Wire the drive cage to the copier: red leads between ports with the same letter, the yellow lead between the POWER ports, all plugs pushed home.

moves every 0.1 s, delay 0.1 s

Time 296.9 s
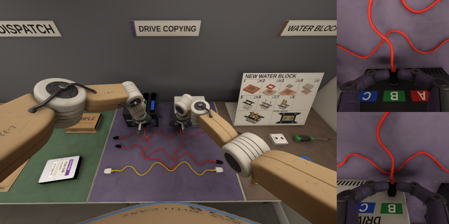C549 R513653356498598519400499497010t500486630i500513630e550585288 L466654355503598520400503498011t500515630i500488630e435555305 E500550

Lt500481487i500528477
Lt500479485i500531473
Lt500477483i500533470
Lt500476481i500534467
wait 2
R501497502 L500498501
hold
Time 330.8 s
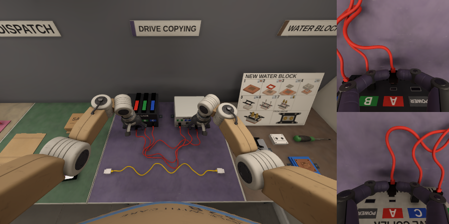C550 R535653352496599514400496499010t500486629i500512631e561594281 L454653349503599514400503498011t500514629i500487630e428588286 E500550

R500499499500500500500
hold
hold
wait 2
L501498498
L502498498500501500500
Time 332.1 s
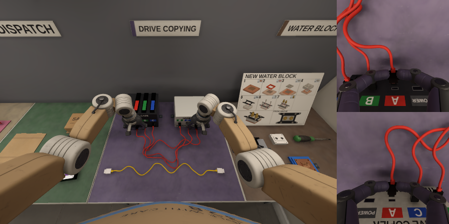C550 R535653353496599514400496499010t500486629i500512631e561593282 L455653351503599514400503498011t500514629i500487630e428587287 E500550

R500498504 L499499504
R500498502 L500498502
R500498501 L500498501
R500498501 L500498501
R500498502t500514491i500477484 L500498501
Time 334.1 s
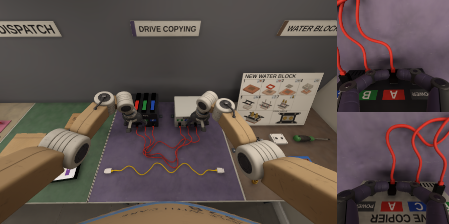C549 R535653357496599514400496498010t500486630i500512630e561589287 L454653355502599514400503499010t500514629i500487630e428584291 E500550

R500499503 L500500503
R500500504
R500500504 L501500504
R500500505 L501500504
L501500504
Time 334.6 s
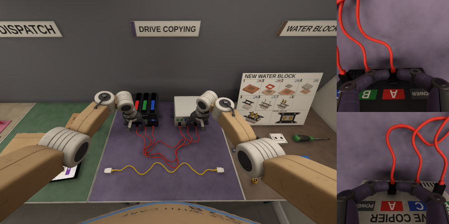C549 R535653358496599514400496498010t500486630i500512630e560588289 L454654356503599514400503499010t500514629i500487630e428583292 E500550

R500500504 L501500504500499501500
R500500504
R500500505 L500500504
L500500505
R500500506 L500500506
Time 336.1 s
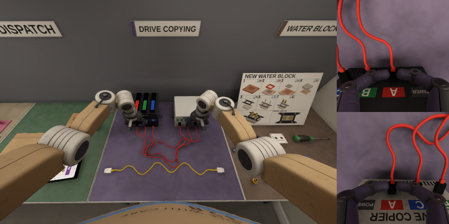C549 R535653358496599514400496497010t500486630i500512630e561588289 L455653356502599514400503498010t500514630i500487630e429582292 E500550

Rt500497500i500503500 L500496499t500503500i500497500
R501496500t500495500i500504500 Lt500505500i500496500
R501495498 L500494498
R501491496t500498500 L500490496t500502500
R502489494502500499500i500501500 L499488494502500500500
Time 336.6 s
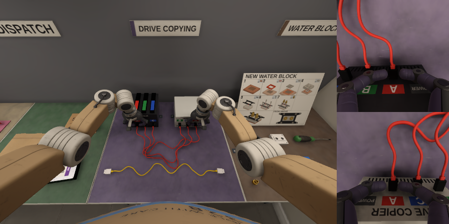C550 R535651358496599514400496498019t500481630i500516631e561588287 L454652355502599514400502498019t500519630i500483631e429583290 E500550

R505489492504500499500t500501500i500501500 L496489491504500500500t500499500
R508488489505500499500 L492489488505500500500
R510488487506500499500 L490488486505500501500e499518483
R511489485506501499500 L489488485506500501500e503520480
R513490484507501499500 L489489484506500501500e506521476
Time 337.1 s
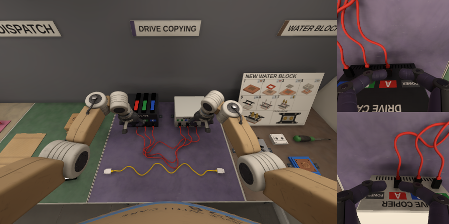C550 R538646354497597522400498498019t500482630i500517631e562594280 L451646351501597522400502498019t500518630i500483631e428589285 E500550

R513491485507500499500 L489491484506500501500e508519476
R512492485506500499500 L489491484506500501500e508516477
R510493487505500499500 L490492487505500501500e507513480
R507493491504500500500 L493493491504500501500e503508486
R504496495502500500500 L496496494e500504493
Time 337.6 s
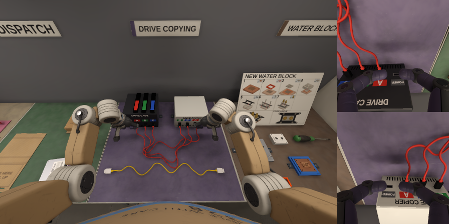C550 R544642347499594533400499498019t500482630i500517631e565602269 L445642345500595532400501498019t500518630i500483631e433599272 E500550

Le499501499
hold
hold
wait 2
Lt500502503i500497502
Lt500514512i500486511
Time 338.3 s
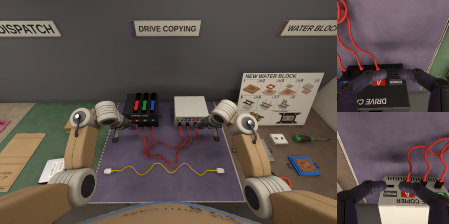C550 R545641347499594534400499498019t500482630i500517631e565603267 L445642344500594533400500498019t500518630i500483631e433601270 E500550

Lt500531517i500465517
Lt500545513i500456514
Lt500539505i500462506
Lt500526499i500474499
Lt500512498
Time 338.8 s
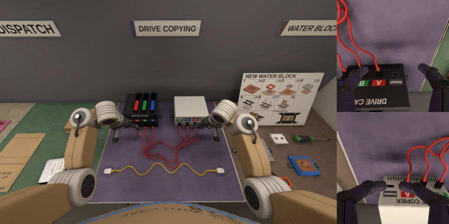C550 R545642347499594534400499498019t500482630i500517631e565603267 L445642344500594533400500498107t500563648i500439649e433601270 E500550

hold
hold
Rt500498503i500502502
Rt500487512i500514511
Rt500469517i500534517
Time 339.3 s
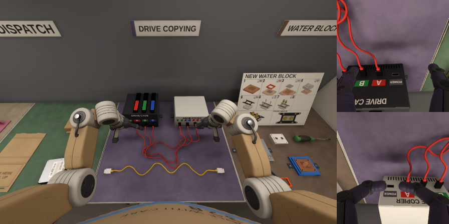C550 R545642347499594534400499498020t500481630i500518631e565603267 L445642344500594533400500498126t500575646i500427647e433601270 E500550

Rt500455513i500544514
Rt500460505i500539506
Rt500474499i500527499
hold
hold
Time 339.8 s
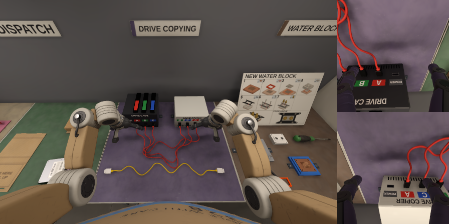C550 R545642347499594534400499498122t500430647i500569648e565603267 L445642344500594533400500498126t500575646i500427647e433601270 E500550

hold
R501499497500503500500t500512500i500488500 L499498497500498500500t500488500i500511500
R501499495500505500500 L499498494500495499500
R501500492500509501500t500510499 L498499491500491499500t500489499i500510499
R502500489499512501500t500507499i500492499 L497500489499489499500t500492499i500510499e501506489
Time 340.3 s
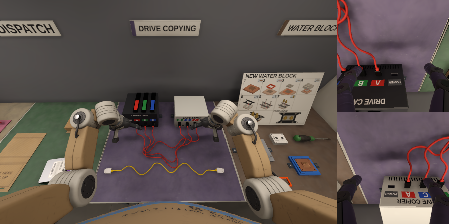C550 R545642346500594534400499502112t500436647i500564648e565603266 L444642343499594533400501495113t500565646i500435647e434601269 E500550

R503500485499514501500t500506499i500491499 L496500486499487499500t500494500i500511500e501507485
R504501483499515502500t500505500i500490499 L495500483499485498500t500494500i500512500e502506485
R504502481498517502500t500506500i500489500 L494501480498483498500t500495500i500512500e503506485
R504502479498518502500t500507500i500488500 L494502479498483498500t500493500i500512500e503505486
R504502479498519502500t500508500i500488500 L494502479498482499500t500493500i500512500
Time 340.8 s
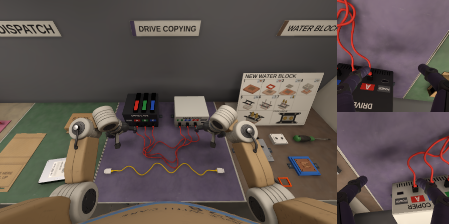C549 R547643339506595531404497528089t500445646i500551647e567605261 L442643336494595530405503470087t500555646i500451647e436605261 E500550

R505502479498520502500t500507500i500488500 L493502479498481499500t500492500i500512500
R505503478498521502500t500507500i500488500 L493502478498480498500t500492500i500512500
R505502478498522502500t500507500i500488500 L493502478498479497500t500492500i500512500
R504503479498521502500t500508500i500488500 L493502479498479498500t500492500i500505500
R504503479497521502500t500511500i500495500 L493503479498479498500t500488500i500505500
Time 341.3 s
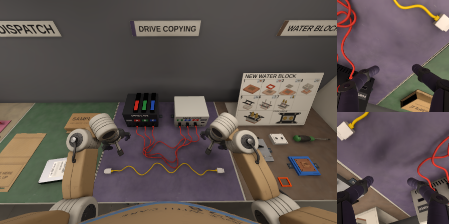C549 R550645328512596524421494561060t500457646i500533647e569607255 L438645325488596523421505439058t500543646i500469647e438607252 E500550

R505503478497522502500t500512500i500495500 L493503478498479498500t500488500i500504500
R505503479498523502500t500512500 L493503479497479498500t500489500
R505503479498521502500t500504499i500490498 L493503479497480498500t500490498i500518495
R504503479498521502500t500517494i500472489 L493504479498480498500t500496500i500501500
R505504479498520502500t500507499i500491498 L493504479498480498500
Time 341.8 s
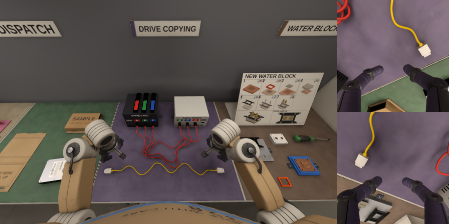C549 R552647317516598515451495587035t500472646i500524646e571609250 L435647314485598514450504414032t500526646i500477646e438608246 E500550

R505505480498519502500t500500501i500509502 L493504479498481498500
R505505480498518501500t500493503 L494505480498482498500
R504505481498518501500i500512503 L494505482498484499500
R503505484498516502500 L494505484498485499500e502501492
R503506486498515502500 L495505486499486499500e503500493
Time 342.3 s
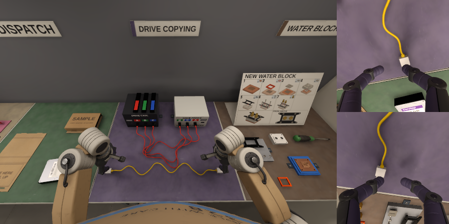C549 R555650307516599506484497599032t500475646i500523646e573609244 L432650303485599505481502402033t500525646i500475647e438609239 E500550

R503506489499513501500 L497505489499487499500e501500494
R502505492499511501500 L498505492499489499500
R501504494 L498505494499494499500
R500503497500502500500 L499503496
L499501498
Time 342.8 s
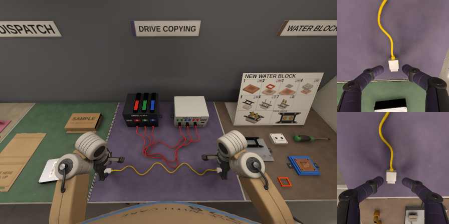C549 R556653302514599500505500600034t500475646i500525646e574610241 L430653298486599500502501400033t500525646i500475647e438609236 E500550

L500500499500500500500
hold
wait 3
L499499500
hold
hold
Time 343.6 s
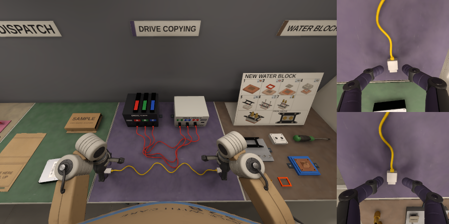C549 R556654302514599500505499600034t500475646i500525646e574610240 L430654298486599500502500400033t500525646i500475647e438609235 E500550

hold
R500507498 L501508499500498500500
R500515497500499500500 L501516499500496500500
R500514497 L500515499
R500509498t500504500i500495500 L500509499t500495500i500505500
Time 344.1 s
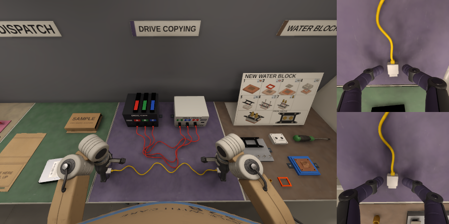C549 R556658301515599500504500600034t500475646i500525646e575610240 L430658298486599499505500400033t500525646i500475647e436609235 E500550

hold
Rt500504500 Lt500495500i500505500
Rt500504500i500495500 Lt500495500i500506500
R500501498t500504500i500495500 Lt500495500
Rt500504500i500495500 Lt500495500i500506500
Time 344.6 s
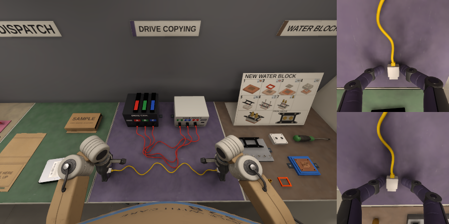C549 R556659301514599501504499600026t500480646i500523647e575610239 L430659299486599500506501400026t500519646i500477647e434610235 E500550

Rt500504500i500494500 Lt500495500i500507499
Rt500504500 Lt500495500
Rt500504500 Lt500495500i500507499
Rt500505500i500499499 Lt500492497i500514495
Rt500501500i500496499 Lt500477487i500538480
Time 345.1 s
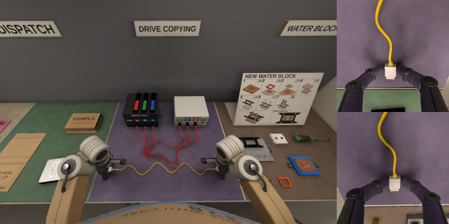C549 R556659302514599501504498600020t500485646i500522647e575610239 L430659299486599500506501400019t500513647i500478647e434610235 E500550

Rt500515492i500472488 Lt500464474i500554460
Rt500529482i500451470 Lt500461470i500556454
Rt500538471i500443453 Lt500462471
R500499498t500537472i500444454 Lt500463472
R500496500499496500500 L501496501500504500500i500556455
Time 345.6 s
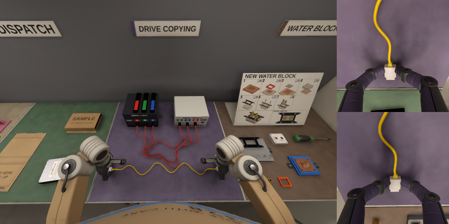C549 R556659301514599501504499600014t500489644i500520646e575610239 L430660298486599500505500400014t500511644i500480646e434610235 E500550

R499491503499491500500t500534476i500446458 L502491504500509500500
R498486510500485500500t500529481i500450466 L503486510500515500500t500465475i500555458
R496483516500481500500t500524486i500456474 L505483516500519500500t500470480i500550466
R495482523500477500500t500519490i500463481 L507482522500522500500t500474485i500544474
R494482528500474500500t500516492i500468485 L510482527500525500500t500480489i500537481
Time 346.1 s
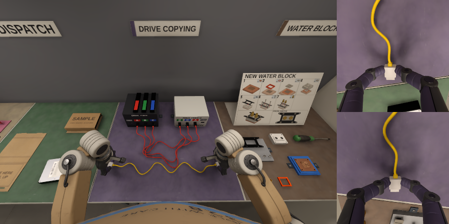C549 R555654307514599503480500598015t500488644i500520646e573610242 L432654304487599503482500402015t500511644i500480646e437609239 E500550

R494484530500473500500 L510484530500527500500t500483492i500532485e503496527
R493485531500472501500 L510486531500528500500
R493487532500470501500 L509487532501529500500
R494489532501470500500t500518492 L509489532501530500500
R494490532501470500500 L509491532500530500500
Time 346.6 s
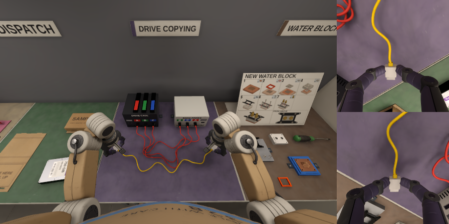C549 R552647323510599509435500576016t500487644i500520646e565607254 L437647320490599509437500422016t500512645i500480646e440607252 E500550

R494492534500469500500i500469485 L509492533500530500500
R494495534500470500500t500519491i500470486 L509494534501530500500
R494497534501471501500t500523488i500464481 L508497534501528499500
R495500532501473501500t500527485i500459476 L507501532500526499500t500477487i500537480
R496504530501475500500t500531481i500454470 L507504530501524500500t500473484i500542475
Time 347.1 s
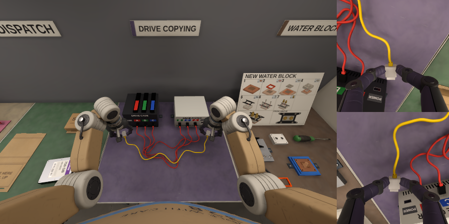C550 R548645341503599513405499531015t500487645i500519646e561602269 L441645338496599512406501465016t500512645i500480646e438601268 E500550

R497507525501479500500t500534477i500451464 L505506525501521500500t500469481i500547470
R499508519501482501500t500537473i500447458 L502508519501518500500t500466477i500551463
R500507512501488501500t500538472i500446455 L501507512501512499500t500463474i500554458
R500505507500493500500t500537473 L500505506501507499500t500462472i500555455
Rt500535476i500447459 L500502502t500464474i500554458
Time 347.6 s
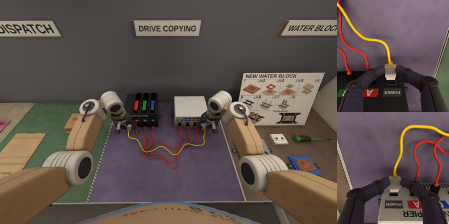C550 R547649352499599514400499500014t500488644i500519646e563595279 L443650349500599514400501496015t500511645i500480646e430594280 E500550

R500499500t500531481i500452467 L499500500500501500500t500469479i500549466
R500499498501500500500t500526485i500458474 Lt500474485i500543474
Rt500521490i500465482 L500498498t500479489i500536481
Rt500517492i500470486 Lt500482492i500532486
R501498500500500501500 L500498499i500532485
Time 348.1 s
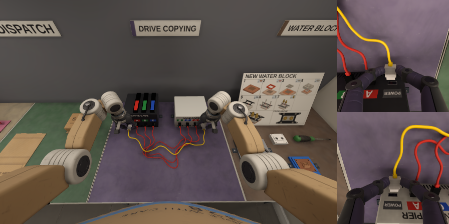C550 R546650353499599514400499498015t500487645i500519646e564595280 L443650350501599514400501498015t500512645i500480646e429593281 E500550

R502498504500500502500 L499498503500498498500
R503498507500500503500 L498497507500497496500
R502499506500500503500 L498497506
R501498504 L499498504
R500498502 L500499501
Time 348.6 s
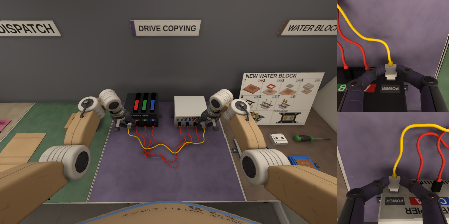C550 R547650356495599514400495498015t500487645i500519646e564593282 L442650353504599513400504496016t500513645i500480646e428591283 E500550

R500498501 L500498501
R500499502 L500498502t500478489i500534483
Rt500523488i500464481 L500498502
R500498502t500527485i500459476 Lt500474485i500539478
Rt500531481i500455470 L500498501t500471482i500544472
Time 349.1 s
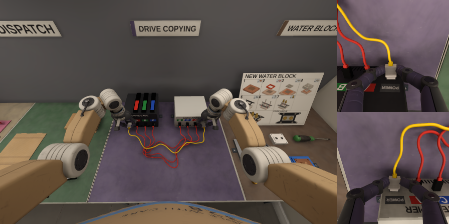C549 R547650357495599514400495498015t500487645i500519646e565592284 L442650354504599513400504496016t500512645i500480646e427590285 E500550

Rt500534477i500451464 Lt500467479i500549467
Rt500537474i500447459 Lt500465475i500552460
Rt500538472i500446455 L500498501t500462471i500555454
R500498502501500499500 L500498502t500462472
Rt500537473 L500498502501499501500
